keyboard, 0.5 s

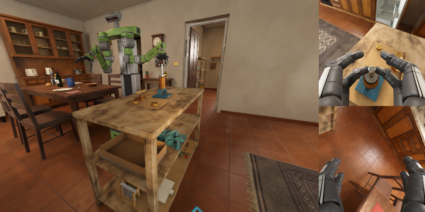R -787 -24 1354, -34 71 -62, -77 -58 -25, 126, tips 18 -74 147, 18 74 147, -18 74 147, -18 -74 147. L 22 -27 1070, 0 60 -80, -100 0 0, 34, tips 18 25 147, 18 -25 146, -18 -13 143, -18 13 143. Base. Camera 1083, 0 30 95, 100 2 0

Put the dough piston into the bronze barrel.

L> f7 x1
